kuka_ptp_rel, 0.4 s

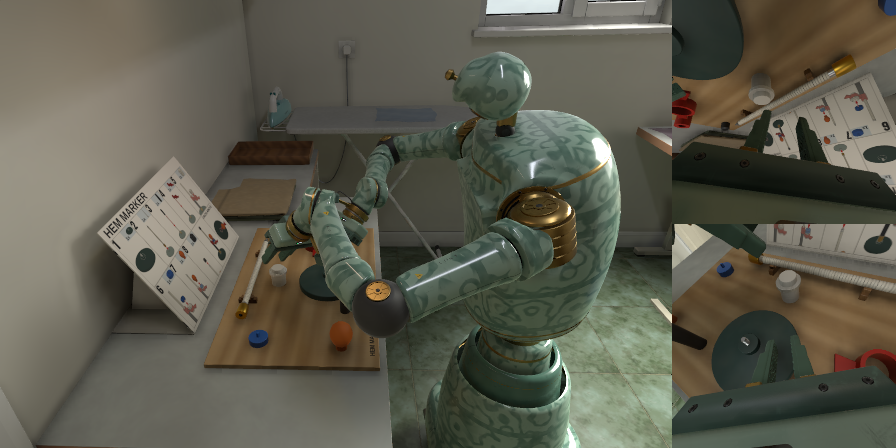R joints 78 44 -87 127 45 -65 -106, 511 -56 56, 60 49 -64, 64 -77 1, 20. L joints 88 29 -74 102 77 -86 44, 616 46 120, 55 -29 -78, 72 64 26, 36. Torso joints 226. Base. Camera 411 940 713, 6 -87 -49, -100 -5 -3

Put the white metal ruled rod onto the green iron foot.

L: PTP_REL {A1 -1.54, A2 -5.96, A3 0.70, A4 -2.87, A5 -3.94, A6 -15.17, A7 45.33}
